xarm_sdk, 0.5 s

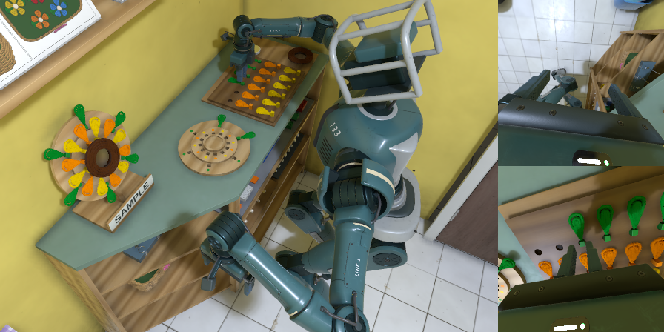R 472 -365 857, 1 1 -100, -23 -97 -1, 20. L 309 445 935, 0 -1 -100, 91 -40 0, 110. Base. Camera 192 827 1840, 12 -61 -78, -97 -23 3
right.set_servo_cartesian([471.8, -365.0, 857.1, -179.4, -0.5, -13.3])
right.set_gripper_position(154)
left.set_servo_cartesian([309.1, 444.6, 935.0, 179.8, 0.5, 66.2])
left.set_gripper_position(850)
base.move(0.0, 0.0, 0.0)

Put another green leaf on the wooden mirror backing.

right.set_servo_cartesian([471.9, -367.2, 846.0, -179.7, -0.6, -12.7])
left.set_servo_cartesian([309.3, 444.7, 934.8, 179.8, 0.5, 66.2])
base.move(-0.1, 0.0, 0.0)
